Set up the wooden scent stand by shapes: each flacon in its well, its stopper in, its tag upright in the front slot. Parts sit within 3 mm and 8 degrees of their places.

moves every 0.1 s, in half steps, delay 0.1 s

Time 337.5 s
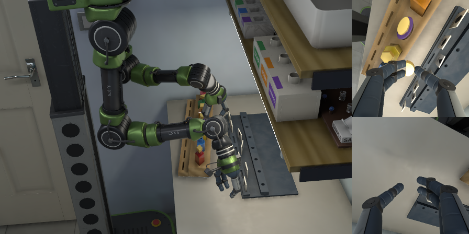C536 R529791549500600500449500586027t500477646i512522647m488521646e435745578 L523790648498600500594502534014t500516644i512484646m488484646e433745683

L449480441497546501500
L450482439497544501500
L450486444497540501500
L454494450497532501500
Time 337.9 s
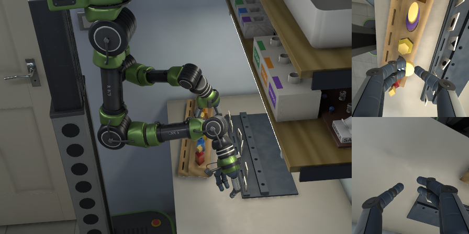C536 R529791549500600500449500586027t500477646i512522647m488521646e435745578 L515786638497600500600503508014t500516644i512484646m488484646e430745685

L462504459498524499500
L476514472500516500500
L486520486
hold
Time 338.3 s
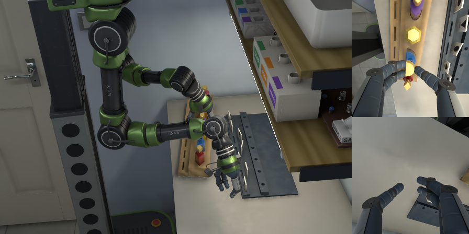C536 R529791549500600500449500586027t500477646i512522647m488521646e435745578 L509787630497600500600503492014t500516644i512484646m488484646e428745687

L496508501
hold
L497500501498500499500
hold
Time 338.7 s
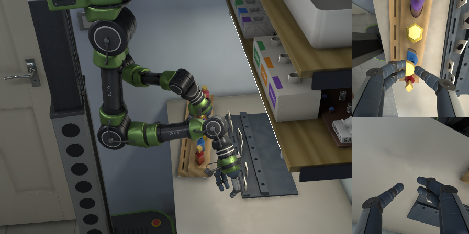C536 R529791549500600500449500586027t500477646i512522647m488521646e435745578 L508789630497600501599503490014t500516644i512484646m488484646e428745687

hold
hold
L500500500
L504504501500502500500
L504508501
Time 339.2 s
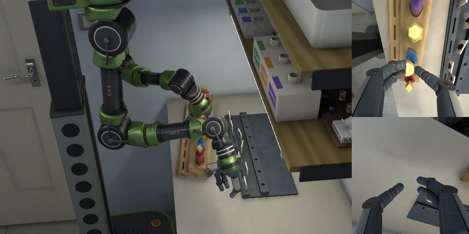C536 R529791549500600500449500586027t500477646i512522647m488521646e435745578 L508789630497600500599503490014t500516644i512484646m488484646e428745687

L501512503501502498500
L499512502
L497514501
L497514501
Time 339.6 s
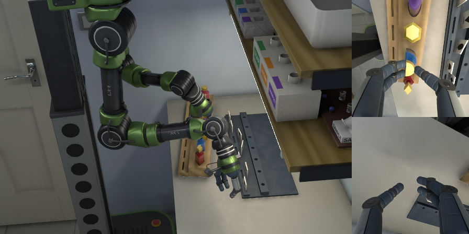C536 R529791549500600500449500586027t500477646i512522647m488521646e435745578 L509791630497600500599503489014t500516644i512484646m488484646e428745687

L497514501
L497514501
L497514501
L497516501
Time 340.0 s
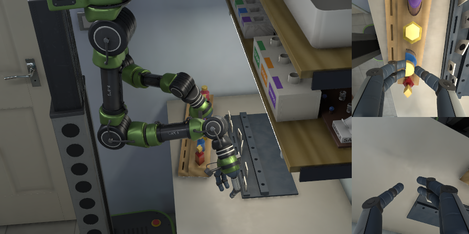C536 R529791549500600500449500586027t500477646i512522647m488521646e435745578 L509793630498600500599502489014t500516644i512484646m488484646e428745687

L497516501
L497514501
L497510501
hold
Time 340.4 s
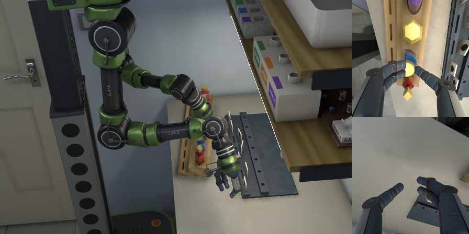C536 R529791549500600500449500586027t500477646i512522647m488521646e435745578 L509795630498600500599502489014t500515644i512484646m488484646e427745687

Lt500491497i500510497m500510497
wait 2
L497504501t500495499i500505499m500505499
L497500501t500499500i500501500m500501500
L497498501t500501500i500499500m500499500
Lt500502500i500497500m500497500
L497498501t500503500i500496500m500496500
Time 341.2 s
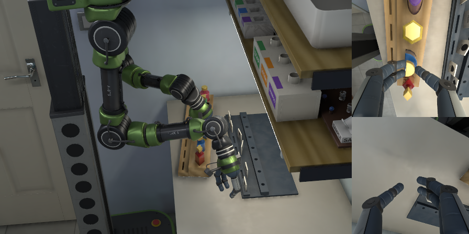C536 R529791549500600500449500586027t500477646i512522647m488521646e435745578 L509795630498600500599502489017t500517645i512483646m488483646e427745687

L497494501t500504500i500496500m500496500
L497482501
L496468505500496500500t500504500i500497500m500497500
L494462517500488500500
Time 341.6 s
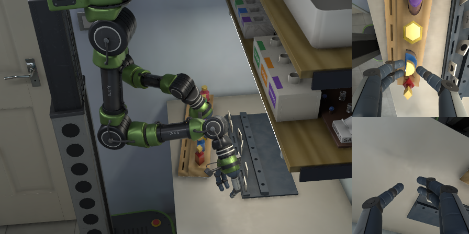C536 R529791549500600500449500586027t500477646i512522647m488521646e435745578 L509793630498600500599502489025t500521645i512479646m488479646e427745687

L489464532500478500500t500503501i500498501m500498501
L484474551500468500500i500498501
L480484563500460500500
L477492570501456498500m500499500
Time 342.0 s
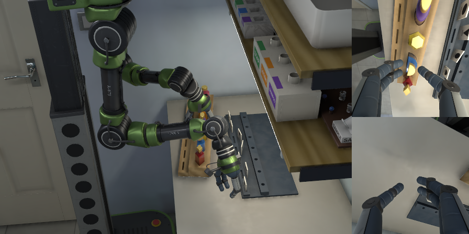C536 R529791548500600500449500586027t500477646i512522647m488521646e435745578 L507788636498600500600502503031t500525646i512477647m488477647e426745689

L478498568501454498500
L479502565503452499500
L480502561502452501500
L481504559502452501500
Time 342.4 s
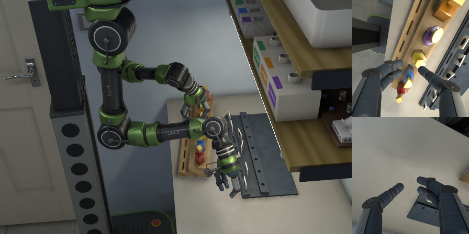C536 R529791549500600500449500586027t500477646i512522647m488521646e435745578 L504787647498600499596502529031t500525646i512477647m488476647e420745692

L481504559503452499500
L480504556501452498500
L480504556501452498500
L482504557500452500500
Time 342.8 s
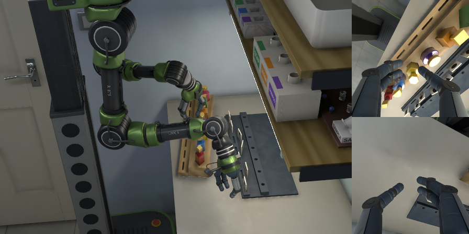C536 R529791549500600500449500586027t500477646i512522647m488521646e435745578 L501788657499600499584501555031t500525646i512477647m488476647e416744694

L482506557502452501500
L482504557502452501500
L481504559503452499500
L480504561503452499500
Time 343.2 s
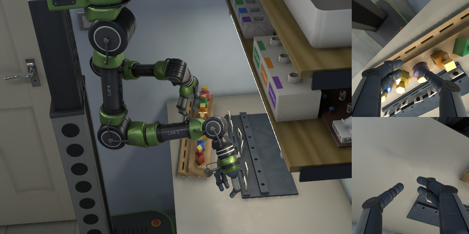C536 R529791549500600500449500586027t500477646i512522647m488521646e435745578 L498789666499600499565501576031t500525646i512477647m488476647e413743695

L479506565503452499500
L479506565502454501500
L479506565500458500500
L481504559500464500500
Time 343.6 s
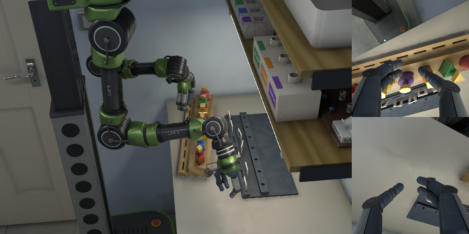C536 R529791549500600500449500586027t500477646i512522647m488521646e435745578 L495790677500600499542501591031t500525646i512477647m488476647e409743694

L481504553503470499500
L485502541503478499500
L489502530503484499500
hold
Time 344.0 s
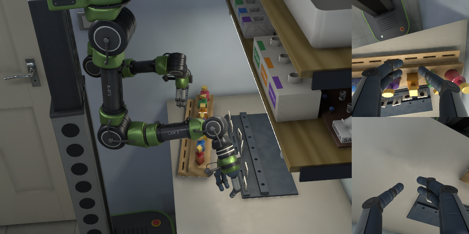C536 R529791549500600500449500586027t500477646i512522647m488521646e435745578 L493791686500600500525500597031t500525646i512477647m488476647e406742692

L497500508500496500500
hold
hold
hold
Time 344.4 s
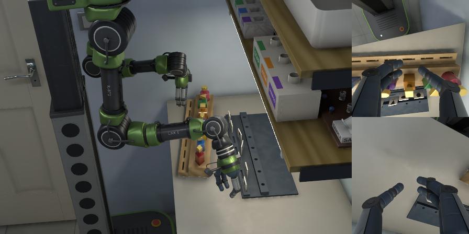C536 R529791549500600500449500586027t500477646i512522647m488521646e435745578 L492791687500600500523500597031t500525646i512477647m488476647e405742692

B499500504
B496499515
B491499530
B487498546
B484497558
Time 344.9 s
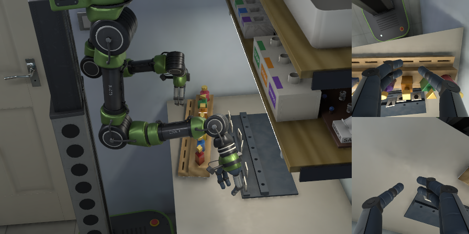C536 R531791553500600500445500584027t500477646i512522647m488521646e436745578 L489791690500600500519500598031t500525646i512477647m488476647e401742691

B481496567
B480497572
B480497572
B481497568
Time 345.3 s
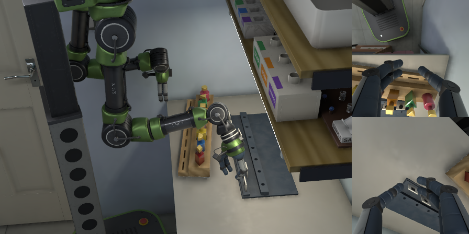C536 R535791572500600500431500572027t500477646i512522647m488521646e437745580 L468791699500600500500500600031t500525646i512477647m488476647e382742684

L500500500 B483497559
B487498548
B491498533
B496499517
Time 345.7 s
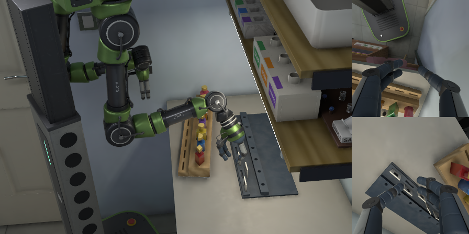C536 R536791591500600500419500559027t500477646i512522647m488521646e439745582 L448791704500600500483500598031t500525646i512477647m488476647e366742674

hold
hold
hold
hold
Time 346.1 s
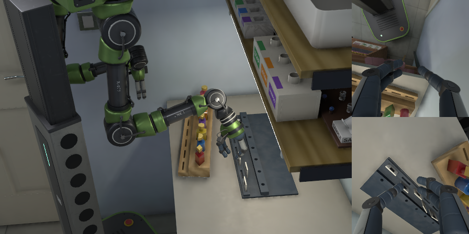C536 R536791594500600500417500556027t500477646i512522647m488521646e439745582 L445791705500600500480500598031t500525646i512477647m488476647e364742672

hold
R500504500499496497500
R507512505499490496500
R513520511499482491500
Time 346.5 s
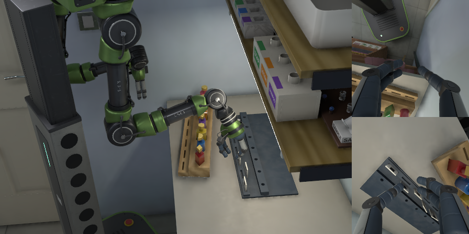C536 R536791595500600500417500556027t500477646i512522647m488521646e439745582 L445791705500600500480500598031t500525646i512477647m488476647e364742672

R517526512498476489500
R516528514495470485500
R519530513494464481500
R518530515494462481500
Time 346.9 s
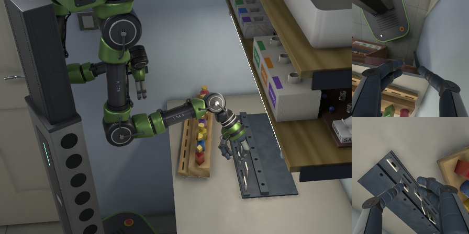C536 R539795597506600499411506545027t500477646i512522647m488521646e438744581 L445791705500600500480500598031t500525646i512477647m488476647e364742672

R519530513497460480500
R517530512496460482500
R519530513495462479500
R519530513494464481500
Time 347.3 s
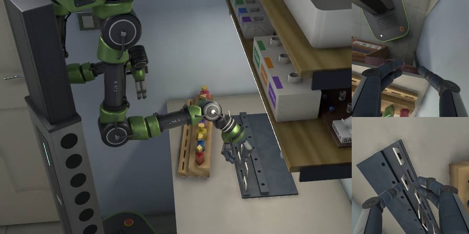C536 R543801599517599498404517524027t500477646i512522647m488521646e434744580 L445791705500600500480500598031t500525646i512477647m488476647e364742672

R517530512496468482500
R515528512497472486500
R514524509498476489500
R512518508499482491500
